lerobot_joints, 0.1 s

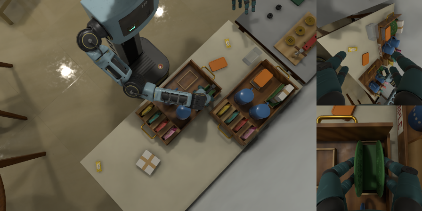R joints 56 1 -48 51 61 -79 33, 571 40 836, 0 45 -89, 100 -1 0, 44, tips 19 -30 131, 19 30 131, -19 30 131, -19 -30 131. L joints -33 47 57 118 -91 80 -29, 398 462 994, 63 -32 -71, 67 -25 70, 94, tips 19 55 131, 19 -55 131, -19 -55 131, -19 55 131. Torso joints 683. Base. Camera 568 -304 2021, -11 10 -99, 70 71 -1
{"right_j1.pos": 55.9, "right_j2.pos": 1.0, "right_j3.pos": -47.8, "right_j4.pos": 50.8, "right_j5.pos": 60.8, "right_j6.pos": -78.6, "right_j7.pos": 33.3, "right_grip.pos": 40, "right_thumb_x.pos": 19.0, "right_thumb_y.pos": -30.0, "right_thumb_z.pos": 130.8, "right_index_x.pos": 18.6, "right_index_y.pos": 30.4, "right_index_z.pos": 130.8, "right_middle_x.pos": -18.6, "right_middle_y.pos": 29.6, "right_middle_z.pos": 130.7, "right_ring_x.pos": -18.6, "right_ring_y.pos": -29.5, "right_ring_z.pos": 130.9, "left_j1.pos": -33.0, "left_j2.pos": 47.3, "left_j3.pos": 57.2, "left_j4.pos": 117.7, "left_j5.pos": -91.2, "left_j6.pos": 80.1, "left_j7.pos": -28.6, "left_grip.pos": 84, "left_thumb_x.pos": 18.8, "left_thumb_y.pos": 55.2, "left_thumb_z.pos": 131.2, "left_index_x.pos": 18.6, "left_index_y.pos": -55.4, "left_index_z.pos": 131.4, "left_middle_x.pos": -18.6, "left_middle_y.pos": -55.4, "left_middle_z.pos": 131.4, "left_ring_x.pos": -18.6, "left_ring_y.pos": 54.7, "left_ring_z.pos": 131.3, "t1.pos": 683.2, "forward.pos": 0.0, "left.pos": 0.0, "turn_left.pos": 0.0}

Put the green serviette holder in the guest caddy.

{"right_j1.pos": 55.7, "right_j2.pos": 1.0, "right_j3.pos": -47.8, "right_j4.pos": 50.8, "right_j5.pos": 60.8, "right_j6.pos": -78.6, "right_j7.pos": 33.3, "right_grip.pos": 43, "right_thumb_x.pos": 19.0, "right_thumb_y.pos": -33.0, "right_thumb_z.pos": 130.8, "right_index_x.pos": 18.6, "right_index_y.pos": 33.4, "right_index_z.pos": 130.8, "right_middle_x.pos": -18.6, "right_middle_y.pos": 32.6, "right_middle_z.pos": 130.7, "right_ring_x.pos": -18.6, "right_ring_y.pos": -32.5, "right_ring_z.pos": 130.9, "left_j1.pos": -33.0, "left_j2.pos": 47.3, "left_j3.pos": 57.2, "left_j4.pos": 117.7, "left_j5.pos": -91.2, "left_j6.pos": 80.2, "left_j7.pos": -28.6, "left_grip.pos": 84, "left_thumb_x.pos": 18.8, "left_thumb_y.pos": 56.1, "left_thumb_z.pos": 131.0, "left_index_x.pos": 18.6, "left_index_y.pos": -55.3, "left_index_z.pos": 131.4, "left_middle_x.pos": -18.6, "left_middle_y.pos": -55.6, "left_middle_z.pos": 131.4, "left_ring_x.pos": -18.6, "left_ring_y.pos": 55.0, "left_ring_z.pos": 131.2, "t1.pos": 683.1, "forward.pos": 0.0, "left.pos": -0.1, "turn_left.pos": 0.0}
